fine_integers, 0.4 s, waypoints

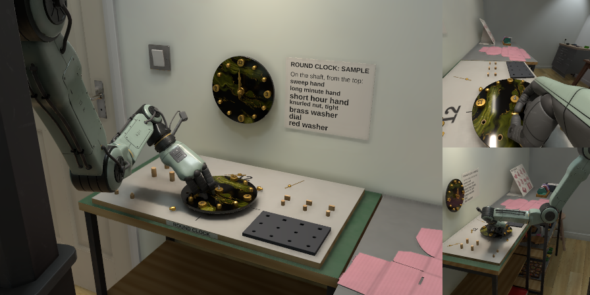R 608 -134 894, 32 -33 -89, -72 -70 0, 0, tips 22 41 128, 25 67 131, 8 52 84, -13 48 74. Base. Camera -572 -467 1517, 90 22 -38, 23 -97 -2
60842,-13389,89379,26612,-11282,6380,0,2239,4113,12833,2474,6689,13089,844,5247,8368,-1345,4836,7401,0,0,0

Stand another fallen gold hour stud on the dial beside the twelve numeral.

60865,-13385,90291,26609,-11283,6384,6,2241,4297,12804,2462,6496,13041,842,5241,8185,-1345,4932,7227,0,0,-1
